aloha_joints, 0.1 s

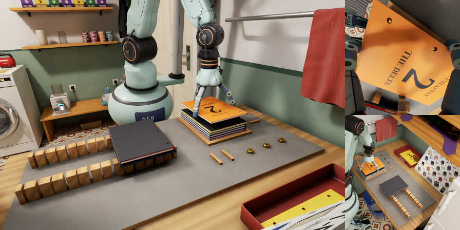R joints -28 12 133 -7 28 33, 280 160 79, -2 1 -100, 100 1 -2, 142, tips 0 -86 143, 80 45 140, -80 45 140. Torso joints 257. Base. Camera 884 -243 363, -84 36 -40, 41 91 -4
[-0.480, 0.202, 2.330, -0.120, 0.487, 0.576, 1.00, 0.000, -0.086, 0.143, 0.080, 0.045, 0.140, -0.080, 0.045, 0.140, 0.257, 0.000, 0.000, 0.000]

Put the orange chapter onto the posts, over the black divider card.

[-0.479, 0.214, 2.334, -0.125, 0.470, 0.579, 1.00, 0.000, -0.077, 0.146, 0.059, 0.037, 0.148, -0.058, 0.037, 0.148, 0.257, 0.000, 0.000, 0.000]
